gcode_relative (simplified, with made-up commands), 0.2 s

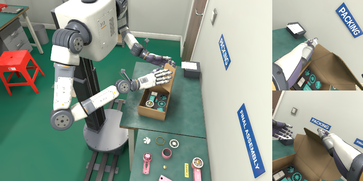R 424 -10 237, 43 55 -71, 62 40 68, 30, tips 56 104 75, 27 144 96, 5 153 102, -17 140 104, -40 122 85. L 418 156 213, 73 -64 -24, -60 -76 25, 29, tips 56 -104 74, 27 -143 97, 4 -153 102, -18 -145 98, -40 -123 85. Base. Camera 600 -735 965, -26 63 -73, 92 39 1

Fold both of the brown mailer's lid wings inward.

T1 G91 G1 X2.4 Y-14.1 Z-1.9 A5.5 B4.0 C-3.4 S30.1
T1 M100 (ring) -0.8 1.9 -1.7
T2 G91 G1 X0.0 Y0.0 Z0.0 A0.0 B0.0 C0.0 S29.3
